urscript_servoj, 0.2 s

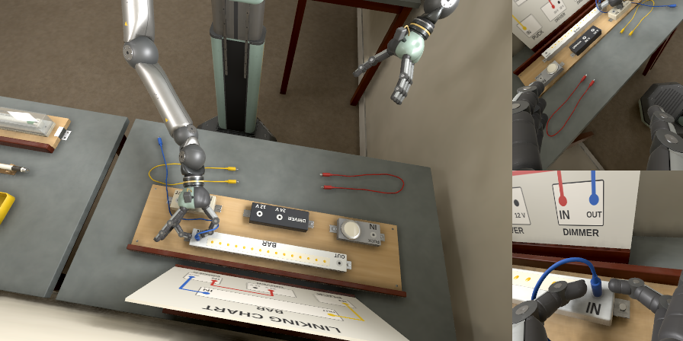R joints 37 3 -63 53 21 -21 132, 767 48 915, 91 24 -35, 25 -97 -1, 24, tips 0 -21 129, 23 103 129, 0 20 130, -23 101 131. L joints 51 138 -83 130 -16 31 137, 300 482 1147, 56 -39 -73, -74 -64 -23, 126, tips 0 76 145, 23 -74 147, 0 -74 147, -23 -74 147. Torso joints 862. Base. Camera 937 196 1722, -46 -2 -89, -16 99 6
servoj([0.6448, 0.0440, -1.1028, 0.9298, 0.3677, -0.3714, 2.3055]) # right
rq_move(207) # right
set_thumb([0.000, -0.021, 0.129]) # right
set_index([0.023, 0.103, 0.129]) # right
set_middle([0.000, 0.020, 0.130]) # right
set_ring([-0.023, 0.101, 0.131]) # right
servoj([0.8819, 2.4063, -1.4532, 2.2745, -0.2876, 0.5431, 2.3860]) # left
rq_move(0) # left
set_thumb([0.000, 0.076, 0.145]) # left
set_index([0.023, -0.074, 0.147]) # left
set_middle([0.000, -0.074, 0.147]) # left
set_ring([-0.023, -0.074, 0.147]) # left
set_torso([0.862])
set_base([0.000, 0.000, 0.0000])

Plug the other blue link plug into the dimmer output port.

rq_move(210) # right
set_thumb([0.000, -0.022, 0.129]) # right
set_middle([0.000, 0.019, 0.130]) # right
set_ring([-0.023, 0.103, 0.129]) # right
set_base([0.000, 0.000, -0.0001])
